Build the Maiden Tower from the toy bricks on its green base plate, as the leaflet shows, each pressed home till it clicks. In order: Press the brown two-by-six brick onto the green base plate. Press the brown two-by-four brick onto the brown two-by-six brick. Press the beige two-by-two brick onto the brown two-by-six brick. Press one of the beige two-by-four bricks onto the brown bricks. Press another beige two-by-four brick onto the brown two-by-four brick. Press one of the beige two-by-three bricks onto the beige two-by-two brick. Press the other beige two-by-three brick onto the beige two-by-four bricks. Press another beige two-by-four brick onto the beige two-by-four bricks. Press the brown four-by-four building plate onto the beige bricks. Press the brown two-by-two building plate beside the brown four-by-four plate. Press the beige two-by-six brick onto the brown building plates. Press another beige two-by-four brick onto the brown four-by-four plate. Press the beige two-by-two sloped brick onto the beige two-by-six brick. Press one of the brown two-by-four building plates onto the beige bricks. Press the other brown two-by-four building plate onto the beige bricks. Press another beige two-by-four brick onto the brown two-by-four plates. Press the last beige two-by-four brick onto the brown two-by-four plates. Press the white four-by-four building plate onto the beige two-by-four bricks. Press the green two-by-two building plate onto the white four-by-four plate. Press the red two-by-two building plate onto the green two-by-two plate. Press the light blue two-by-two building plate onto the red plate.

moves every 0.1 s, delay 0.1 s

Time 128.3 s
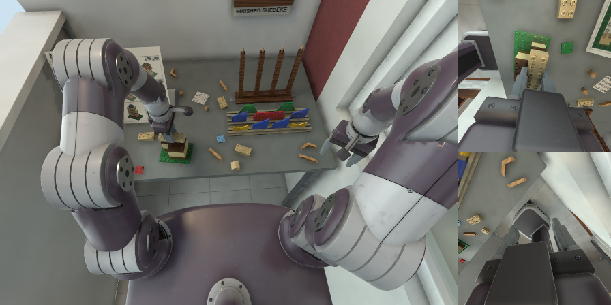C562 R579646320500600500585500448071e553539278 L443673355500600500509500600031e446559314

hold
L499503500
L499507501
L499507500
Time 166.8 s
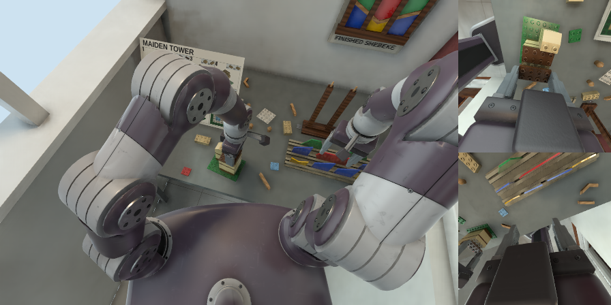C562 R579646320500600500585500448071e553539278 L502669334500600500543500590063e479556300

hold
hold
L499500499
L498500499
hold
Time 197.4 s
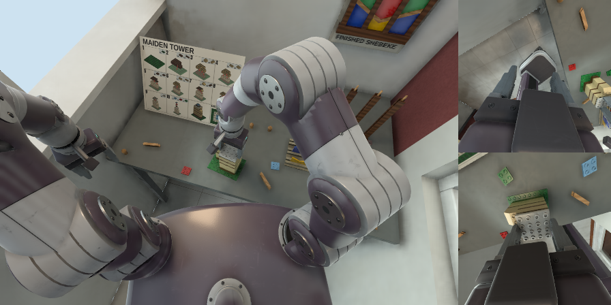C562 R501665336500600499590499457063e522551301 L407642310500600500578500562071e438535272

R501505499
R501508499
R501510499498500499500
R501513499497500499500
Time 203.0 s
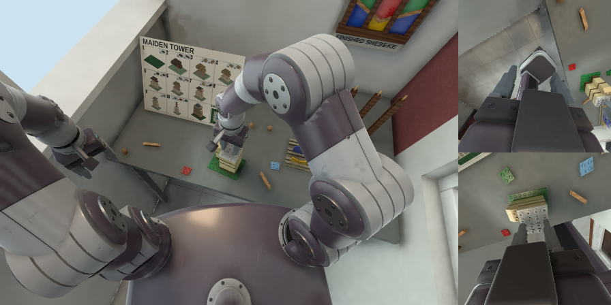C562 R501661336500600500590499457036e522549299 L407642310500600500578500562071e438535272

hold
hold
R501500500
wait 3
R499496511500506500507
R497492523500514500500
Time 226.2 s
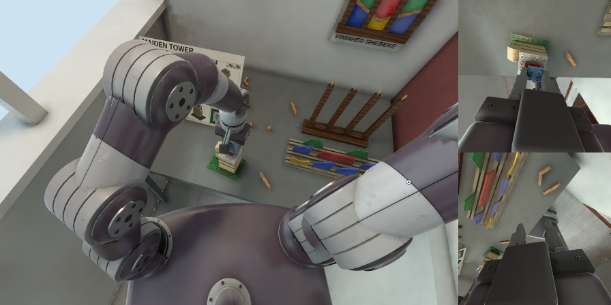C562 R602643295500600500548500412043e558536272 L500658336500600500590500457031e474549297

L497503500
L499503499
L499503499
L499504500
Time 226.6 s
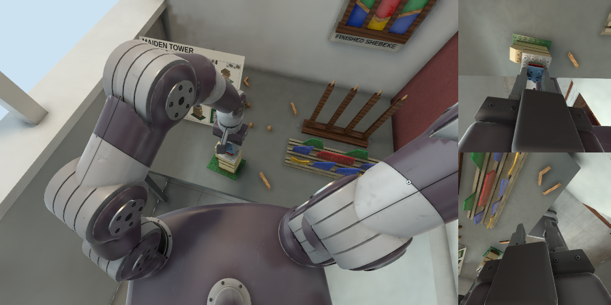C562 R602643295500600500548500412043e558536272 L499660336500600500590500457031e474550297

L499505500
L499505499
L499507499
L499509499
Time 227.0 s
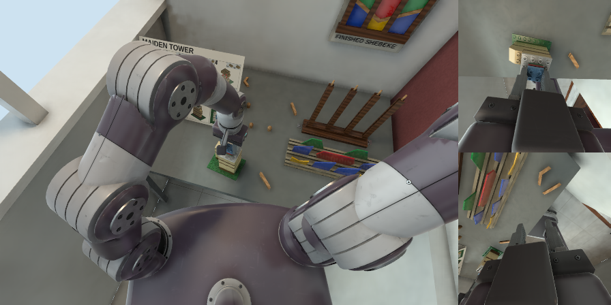C561 R602643295501600500548500412043e558536272 L499661337500600500590500457031e475551298

L499509499
hold
hold
L499505499
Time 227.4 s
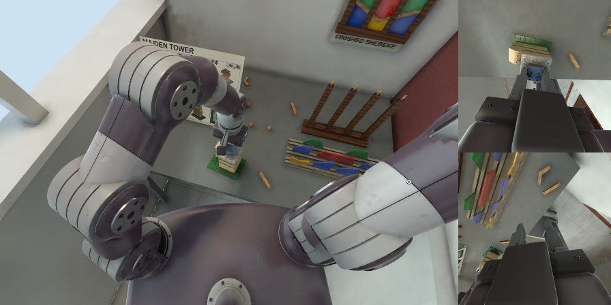C561 R602643295501600500548500412043e558537272 L499662337500600500590500457031e475551299

L499501499
L499500499
hold
hold
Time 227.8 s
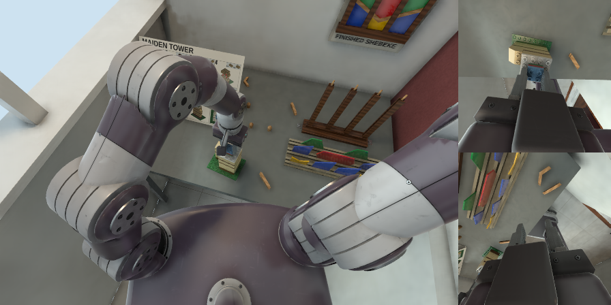C562 R602643295500600500548500412043e558536272 L499661336500600500590500457031e475551298

L499500499500500500515
L499500499500500500508
hold
hold
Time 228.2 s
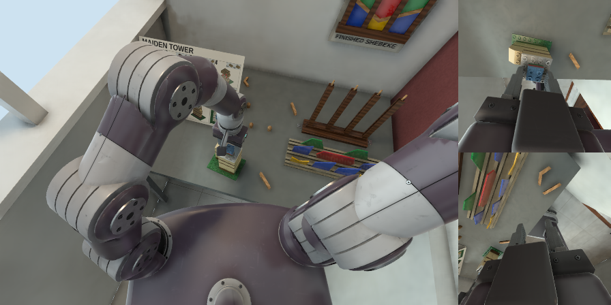C562 R602643295500600500548500412043e558536272 L498662336500600500590500457040e475551298

hold
hold
L499489500
L498477498
L495468493
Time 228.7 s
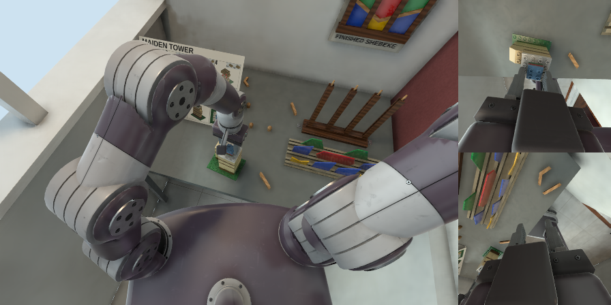C562 R602643295500600500548500412043e558536271 L498659336500600500590500457039e474550297

L492463488500500500540
L490459485499500500540
L489458484499500500534
L490465485
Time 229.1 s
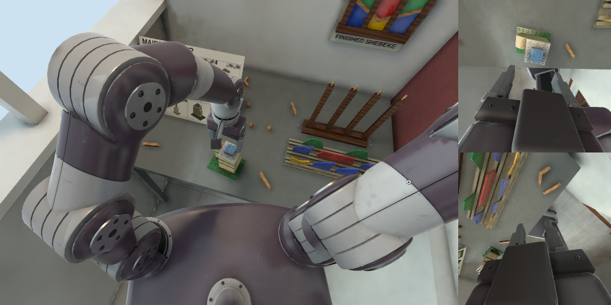C562 R602643295500600500548500412043e558536272 L496643332501600500590500457079e468542288

L492475489
L495487494
L498495498
hold
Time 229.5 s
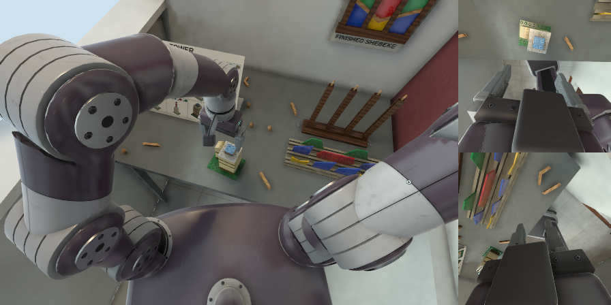C561 R602643295500600500548500412043e558536272 L493634328501600500590499457094e463537280

hold
hold
hold
hold
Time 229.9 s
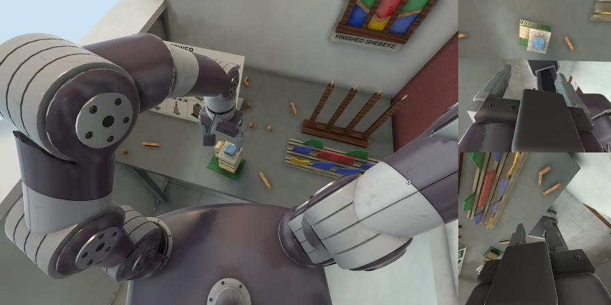C562 R602643295500600500548500412043e558536272 L493634328500600500590500457094e463537280

hold
hold
hold
hold
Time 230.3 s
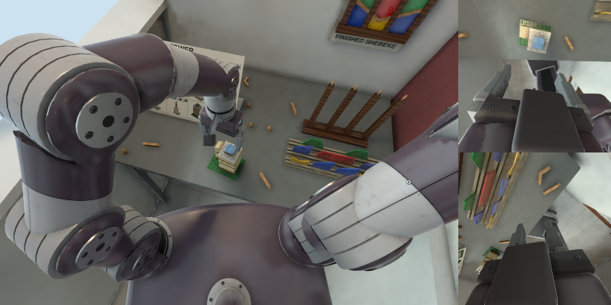C562 R602643295500600500548500412043e558536272 L493634328500600500590500457094e463537280

hold
hold
hold
hold
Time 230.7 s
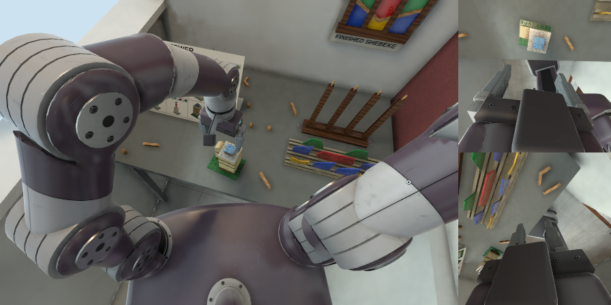C562 R602643295500600500548500412043e558536272 L493634328500600500590500457094e463537280

done
